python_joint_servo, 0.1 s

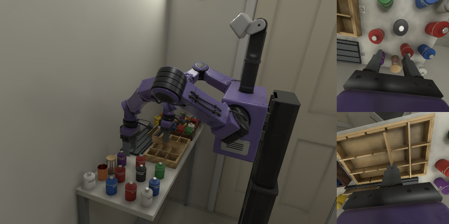R joints 109 23 62 112 -59 -76 103, 406 -34 81, 0 0 -100, -3 100 0, 3. L joints 134 35 32 107 -42 -66 62, 488 219 123, 0 0 -100, 0 100 0, 57. Torso joints 726. Base. Camera 38 1038 677, 31 -88 -36, -93 -36 9
right.servo_j([1.896, 0.393, 1.076, 1.950, -1.037, -1.330, 1.792])
right.gripper.move(0.003)
left.servo_j([2.337, 0.615, 0.551, 1.874, -0.728, -1.153, 1.087])
left.gripper.move(0.057)
torso.move(0.726)
base.move(0.000, 0.000, 0.000)

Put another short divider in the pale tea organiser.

right.servo_j([1.884, 0.380, 1.054, 1.974, -1.080, -1.295, 1.826])
right.gripper.move(0.000)
